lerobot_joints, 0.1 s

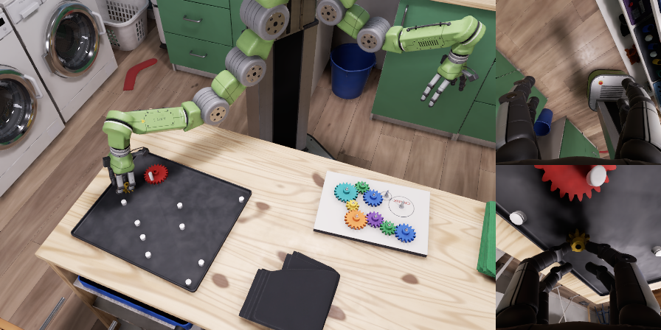R joints 88 26 17 71 137 123 49, 96 -771 37, 0 -25 -97, 100 0 0, 21, tips 18 -19 146, 18 18 147, -18 19 147, -18 -18 147. L joints 26 -35 91 61 71 -160 135, 397 348 98, 0 0 -100, 0 -100 0, 126, tips 18 74 147, 18 -74 147, -18 -74 147, -18 74 147. Torso joints 637. Base. Camera 1037 -808 1148, -55 30 -78, 52 85 -4
{"right_j1.pos": 88.2, "right_j2.pos": 26.4, "right_j3.pos": 16.5, "right_j4.pos": 70.6, "right_j5.pos": 137.0, "right_j6.pos": 122.8, "right_j7.pos": 49.3, "right_grip.pos": 17, "right_thumb_x.pos": 18.2, "right_thumb_y.pos": -18.5, "right_thumb_z.pos": 146.4, "right_index_x.pos": 18.4, "right_index_y.pos": 18.4, "right_index_z.pos": 146.7, "right_middle_x.pos": -18.4, "right_middle_y.pos": 18.9, "right_middle_z.pos": 146.5, "right_ring_x.pos": -18.4, "right_ring_y.pos": -18.3, "right_ring_z.pos": 146.6, "left_j1.pos": 25.7, "left_j2.pos": -35.0, "left_j3.pos": 91.2, "left_j4.pos": 60.9, "left_j5.pos": 70.9, "left_j6.pos": -160.4, "left_j7.pos": 135.2, "left_grip.pos": 100, "left_thumb_x.pos": 18.4, "left_thumb_y.pos": 74.0, "left_thumb_z.pos": 146.6, "left_index_x.pos": 18.4, "left_index_y.pos": -74.1, "left_index_z.pos": 146.5, "left_middle_x.pos": -18.4, "left_middle_y.pos": -74.1, "left_middle_z.pos": 146.5, "left_ring_x.pos": -18.4, "left_ring_y.pos": 74.1, "left_ring_z.pos": 146.5, "t1.pos": 636.7, "forward.pos": 0.0, "left.pos": 0.0, "turn_left.pos": 0.0}

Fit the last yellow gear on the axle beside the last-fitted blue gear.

{"right_j1.pos": 88.2, "right_j2.pos": 26.3, "right_j3.pos": 16.0, "right_j4.pos": 70.5, "right_j5.pos": 137.8, "right_j6.pos": 121.4, "right_j7.pos": 50.1, "right_grip.pos": 14, "right_thumb_x.pos": 18.2, "right_thumb_y.pos": -17.5, "right_thumb_z.pos": 145.4, "right_index_x.pos": 18.4, "right_index_y.pos": 16.4, "right_index_z.pos": 145.7, "right_middle_x.pos": -18.4, "right_middle_y.pos": 16.9, "right_middle_z.pos": 145.5, "right_ring_x.pos": -18.4, "right_ring_y.pos": -16.3, "right_ring_z.pos": 145.6, "left_j1.pos": 25.7, "left_j2.pos": -35.0, "left_j3.pos": 91.2, "left_j4.pos": 60.9, "left_j5.pos": 70.9, "left_j6.pos": -160.4, "left_j7.pos": 135.2, "left_grip.pos": 100, "left_thumb_x.pos": 18.4, "left_thumb_y.pos": 74.0, "left_thumb_z.pos": 146.6, "left_index_x.pos": 18.4, "left_index_y.pos": -74.1, "left_index_z.pos": 146.5, "left_middle_x.pos": -18.4, "left_middle_y.pos": -74.1, "left_middle_z.pos": 146.5, "left_ring_x.pos": -18.4, "left_ring_y.pos": 74.1, "left_ring_z.pos": 146.5, "t1.pos": 636.7, "forward.pos": 0.0, "left.pos": 0.1, "turn_left.pos": 0.0}
